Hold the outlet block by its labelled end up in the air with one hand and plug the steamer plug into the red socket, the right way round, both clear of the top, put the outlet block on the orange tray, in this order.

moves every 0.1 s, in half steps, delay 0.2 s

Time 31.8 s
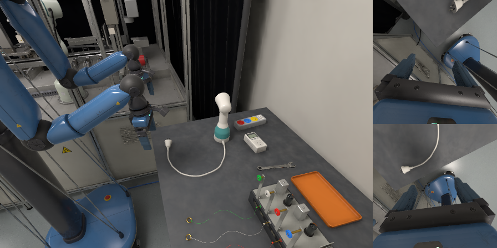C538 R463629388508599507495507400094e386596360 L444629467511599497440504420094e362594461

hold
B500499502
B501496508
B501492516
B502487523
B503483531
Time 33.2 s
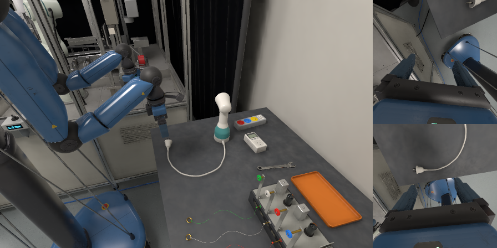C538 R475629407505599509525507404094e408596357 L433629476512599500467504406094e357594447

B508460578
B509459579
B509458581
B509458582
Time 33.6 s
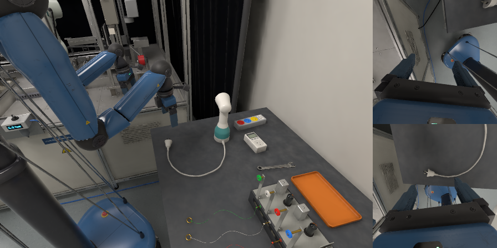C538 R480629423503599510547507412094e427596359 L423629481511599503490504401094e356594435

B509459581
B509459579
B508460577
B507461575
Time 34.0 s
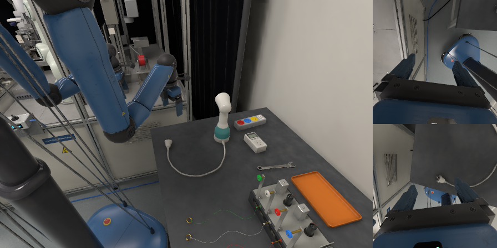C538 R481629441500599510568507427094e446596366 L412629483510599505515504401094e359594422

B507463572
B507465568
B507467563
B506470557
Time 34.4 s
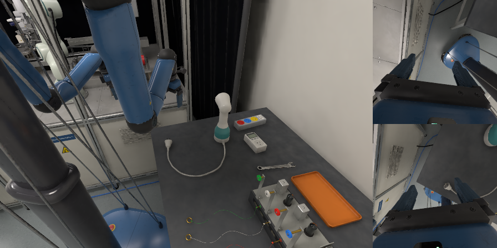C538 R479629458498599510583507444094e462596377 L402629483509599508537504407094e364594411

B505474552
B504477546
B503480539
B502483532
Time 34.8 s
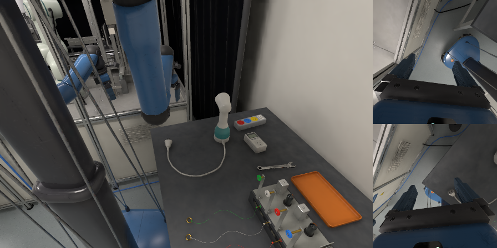C538 R474629470496599510591507459094e472596387 L394629481507599509553504415094e369594403

B502487524
B501492516
B501496508
hold
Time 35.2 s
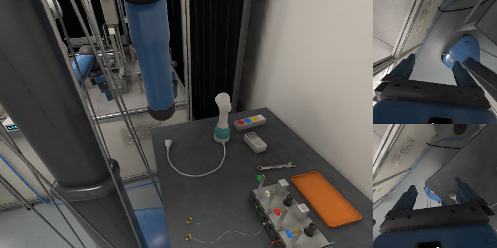C538 R471629475495599509594507468094e476596394 L390629479506599510560504420094e373594399

hold
hold
hold
hold
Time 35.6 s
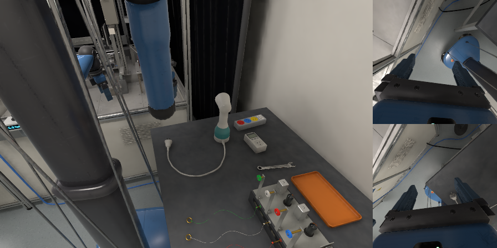C538 R470629476495599509595507469094e477596395 L389629479506599510561504421094e373594399

hold
hold
hold
hold
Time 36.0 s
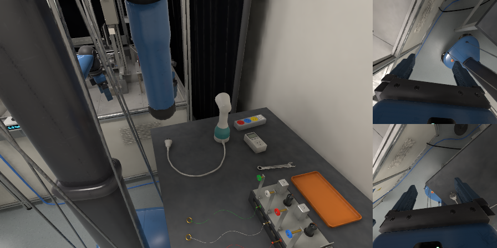C538 R470629476495599509595507468094e477596395 L390629479506599510561504421094e373594399

R513502512500514500500
R530504523501530502500
R550506537504548503500
R567506547504564503500
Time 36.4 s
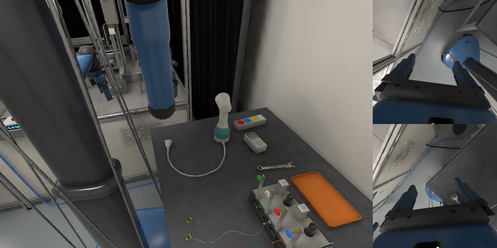C538 R473629479496599510590508458094e477596397 L389629479506599510561504421094e373594399

R582508550504572503500
R590508548505576502500
R594506544506576504500
R599502539508578503500
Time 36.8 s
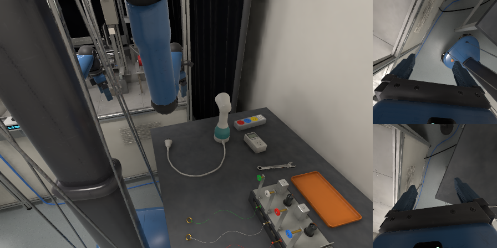C538 R488631488499599514562511422094e479596403 L390629479506599510561504421094e373594399

R604502532508578503500
R608502526508578503500
R612500521508576503500
R616500515509576504500
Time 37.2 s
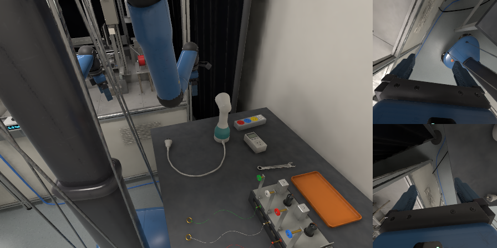C538 R511632496506598517507517402094e484594411 L390629479506599510561504421094e373594399

R618500507511578503500
R618498498511578503500
R614498491511576503500
R609502485510576506500
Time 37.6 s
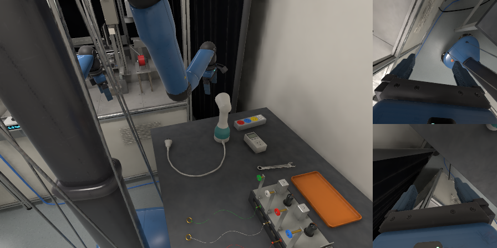C538 R537632498513597519450523416094e492591417 L390629479506599510561504421094e373594399

R596508478507578510500
R581514474505576513497
R568518470501576515500
R557520466499576516495
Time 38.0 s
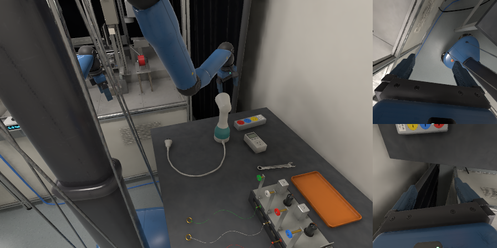C538 R559634494517597515411522461094e501587421 L390629479506599510561504421094e373594399

R552520465499574516500
R548518462499576516500
R544518459499576516500
R543516458497576515497
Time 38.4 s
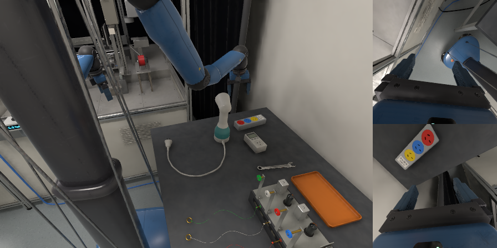C538 R572639487511599507402509518089e510583424 L390629479506599510561504421094e373594399

R544514455496576513500
R540512455496574513500
R535510455493570513500
R530508458492564511500
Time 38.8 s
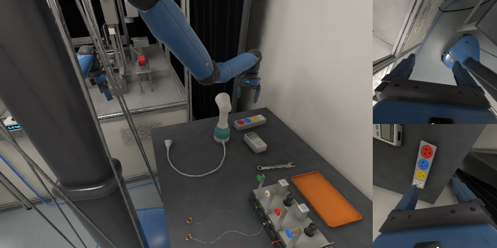C538 R582642477501600501428500569086e519578425 L390629479506599510561504421094e373594399

R521504467495548507500
R511502478497532504500
R505502488498516501500
R501500497
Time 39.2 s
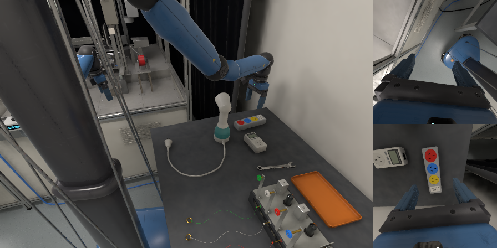C538 R588644469494600498464499593086e527573424 L390629479506599510561504421094e373594399

hold
hold
R500500500 L500500500
R500508500e501508502 L500510500e500510500
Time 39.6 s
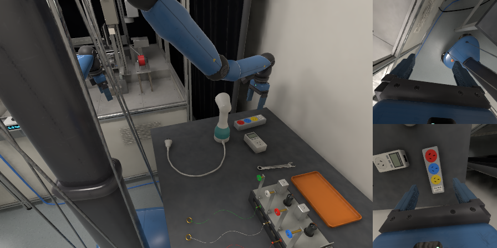C538 R588644468493600498468500595086e528573424 L390629479506599510561504421094e373594399

R500524500e503524501 L500526500e500526500
R500540500e503536501 L499540498e499538498
R500550500e503538501 L500548500e499542498
R500546500e503538501 L500546500e499540498
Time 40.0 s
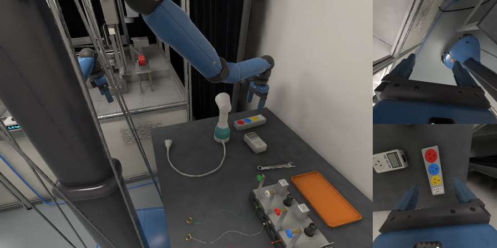C538 R588648468493600498468500595086e528575424 L390633479506599510561504421094e373597399

R500540500500500500500e501538502 L500540500e500540500
R500536500e500540500 L500536500e500540500
R500528500e499542498 L500528500e500540504
Re499528498 Le500524504
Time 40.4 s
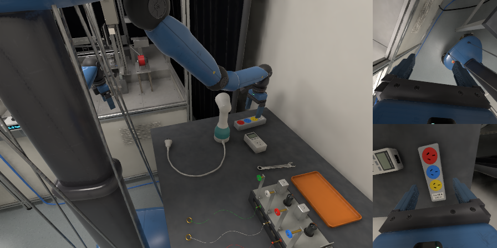C538 R588659468493600498468500595086e528584424 L390643480506599510561504421094e373606398

hold
hold
hold
hold
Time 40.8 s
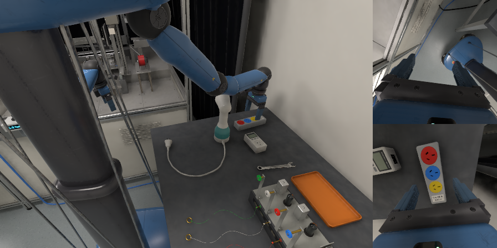C538 R588661468493600498468500595086e528590424 L390645480506599510561504421094e373611399

R496522497499500503497
R494544496497500504493
R495552498499500503500
R497550499501500502493
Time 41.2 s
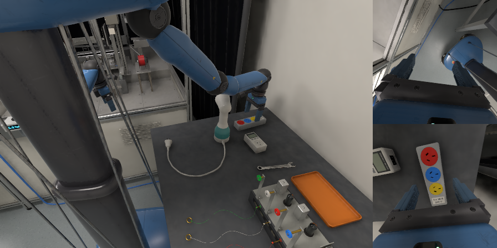C538 R588664468492600497468500595086e528589424 L390646479506599510561504421094e373611399

R499544498
R497536499 L499500498
R498520501
hold
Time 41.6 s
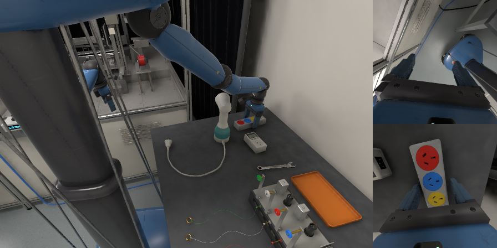C538 R587675467490599497468500595075e532584427 L390646480506599510561504421094e373611399

hold
R500498500500500500460
R500500500500500500460
R500500500500500500460
hold
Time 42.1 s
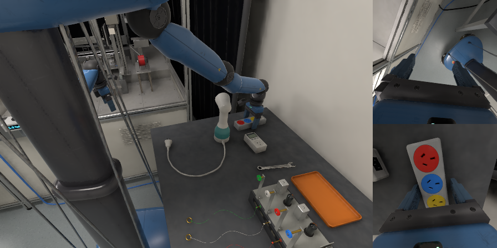C538 R587677468491600497468500595075e534581429 L390646479506599510561504421094e373611399

R499498498500500500460
R499498498500500500490
R500498500500500500490
R500498500500500500490
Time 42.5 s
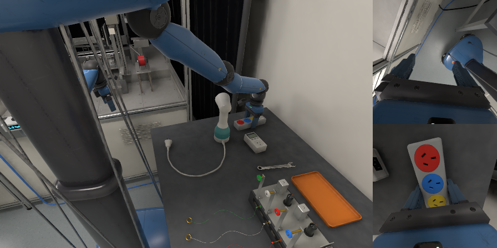C538 R587677468491600497468500595058e534581429 L390646479506599510561504421094e373611399

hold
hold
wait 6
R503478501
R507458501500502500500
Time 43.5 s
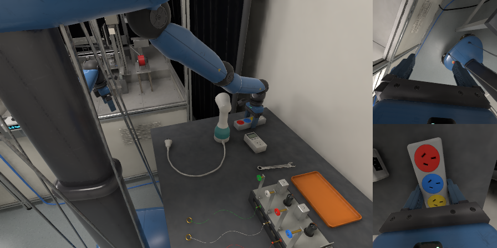C538 R587677468491600497468500595058e534581428 L390646479506599510561504421094e373611399

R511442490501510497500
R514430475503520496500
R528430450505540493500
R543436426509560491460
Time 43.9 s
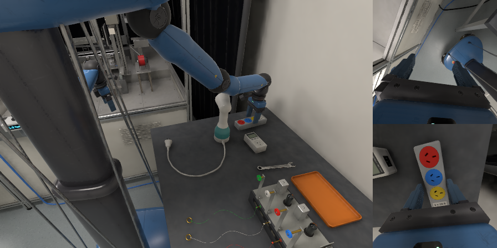C538 R589666467492600498473500596059e530587425 L390646480506599510561504421094e373611399

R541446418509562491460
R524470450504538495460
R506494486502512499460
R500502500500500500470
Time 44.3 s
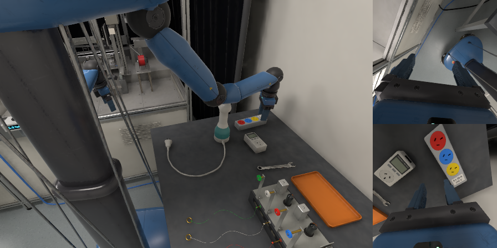C538 R597653452500600506512494599037e526596413 L390646479506599510561504421094e373611399

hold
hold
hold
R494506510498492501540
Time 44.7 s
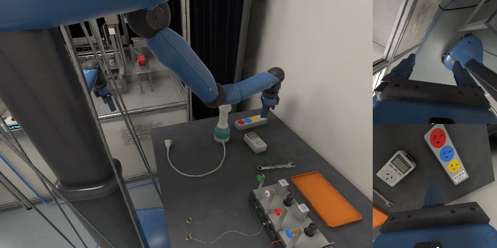C538 R597653452500600506513494599000e525596412 L390646480506599510561504421094e373611399

R487514522497482504540
R484520531497476504540
R485522532496476502540
R483520533496474502540
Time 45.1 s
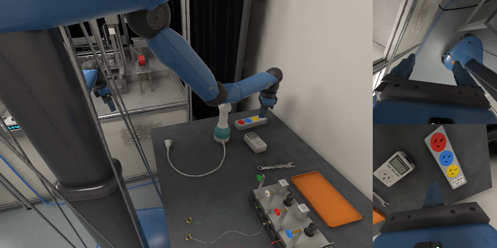C538 R595655455498600505504495600000e526595414 L390646479506599510561504421094e373611399

R482520531496474505540
R482520531496474505540
R484518531497474504540
R485518528496478502533
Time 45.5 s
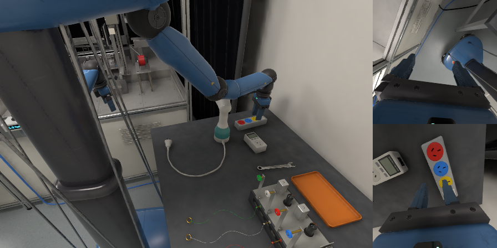C538 R591660462494600501484498599045e527593419 L390646479506599510561504421094e373611399

R487514522496482502500
R491508514
hold
hold
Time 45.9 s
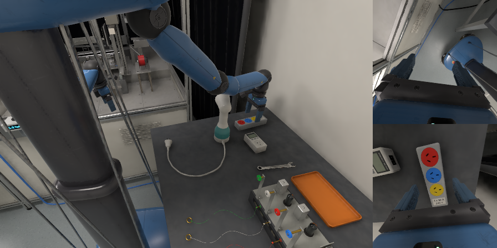C538 R588664468493600497469500595085e529589424 L390646479506599510561504421094e373611399

hold
hold
hold
hold
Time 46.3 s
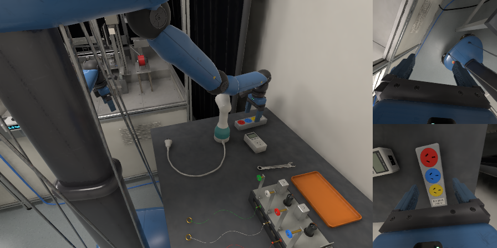C538 R588664468493600497469500595085e529588425 L390646479506599510561504421094e373611399

R500500500
hold
R502500499
hold
R500502500500498500497
R499516498
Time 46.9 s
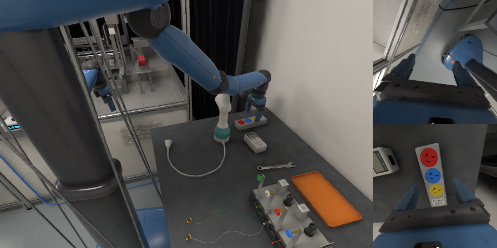C538 R588664468493600497469500595085e529588425 L390646479506599510561504421094e373611399

R499532498500500500500
R499538498
R499538498502502499493
R497536499
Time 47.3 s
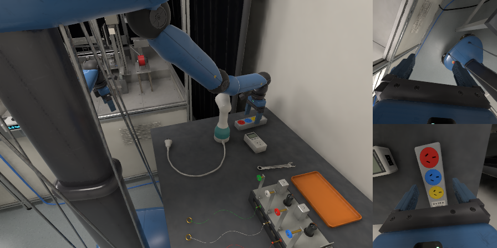C538 R588668468492600497468500595082e530587425 L390646479506599510561504421094e373611399

R500528500500500500500
R501516502
hold
hold
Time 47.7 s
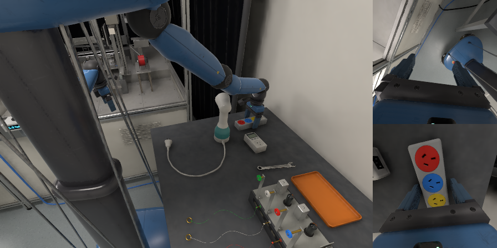C538 R588676467492600497469500595075e533583428 L390646479506599510561504421094e373611399

R499498498500500500460
R499498498500500500460
R500500500500500500460
R500500500
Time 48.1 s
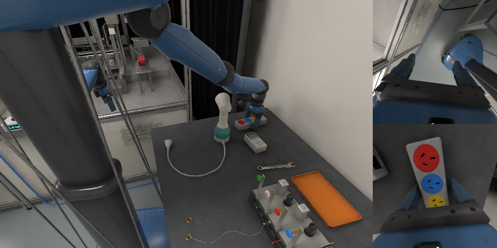C538 R588677467492600497469500595075e534582428 L390646479506599510561504421094e373611399

R500498500500500500460
R500498500500500500490
R500498500500500500490
R500498500500500500490
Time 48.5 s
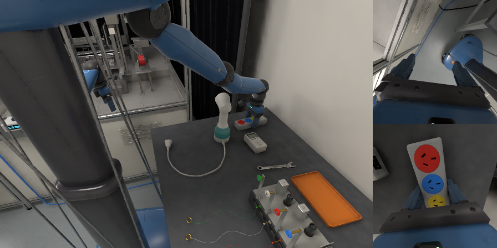C538 R588677468492600497469500595058e534581428 L390646479506599510561504421094e373611399

hold
hold
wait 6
R501480502
R505460502
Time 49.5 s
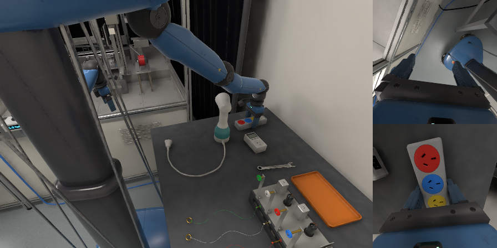C538 R588677468492600497469500595058e534581428 L390646479506599510561504421094e373611399

R506444495502504499500
R509434482503514496500
R522434460504532495500
R538438438508550494500
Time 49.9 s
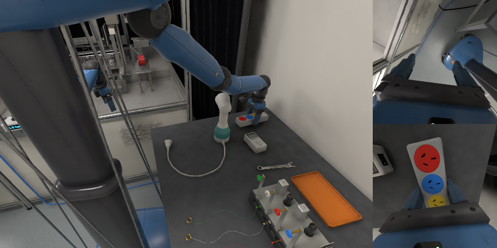C538 R589669468493600498470500595058e530587425 L390646480506599510561504421094e373611399

R542442424509560491500
R535446419509562491500
R523452414510562493500
R509456408510562493500
